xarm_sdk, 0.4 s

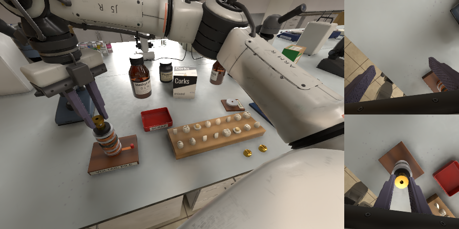R 473 -7 191, 0 0 -100, 45 -89 0, 31. L 506 256 230, 0 0 -100, 67 -74 0, 128. Base. Head -32 43. Camera 140 -44 451, 62 -39 -68, -53 -85 0
right.set_servo_cartesian([472.6, -7.0, 190.9, -179.9, -0.1, 26.7])
right.set_gripper_position(203)
left.set_servo_cartesian([505.7, 256.3, 229.7, 179.9, -0.1, 42.0])
left.set_gripper_position(850)
base.move(0.0, 0.0, 0.0)
head.move(-32.1, 42.9)

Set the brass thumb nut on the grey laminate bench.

right.set_servo_cartesian([460.9, -14.1, 222.9, -180.0, 0.0, 18.2])
right.set_gripper_position(0)
left.set_servo_cartesian([505.8, 256.3, 229.6, 179.9, -0.1, 42.0])
left.set_gripper_position(603)
base.move(-0.2, 0.0, 0.0)
